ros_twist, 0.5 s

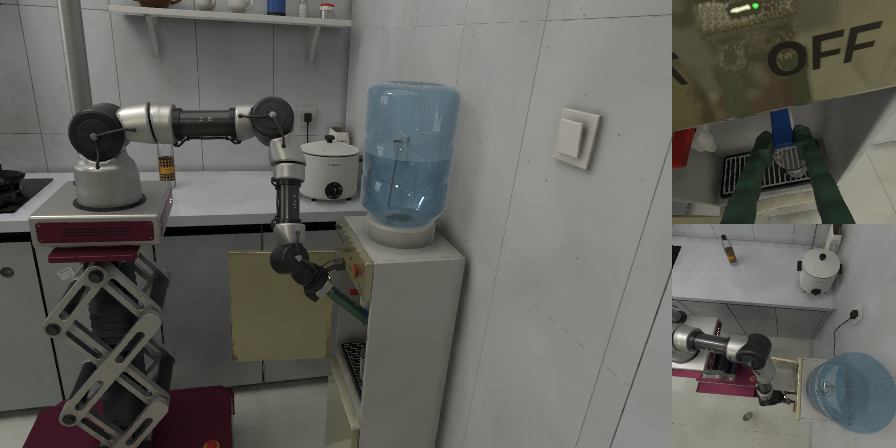R 658 -201 763, 75 0 -67, 0 -100 0, 21. Camera 329 -1210 1427, 22 91 -36, 97 -22 5

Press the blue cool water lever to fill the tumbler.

twist: {linear: {x: 0.017, y: -0.004, z: 0.048}, angular: {x: 0.00, y: 0.00, z: 0.00}}
gripper: {position: 0.015}
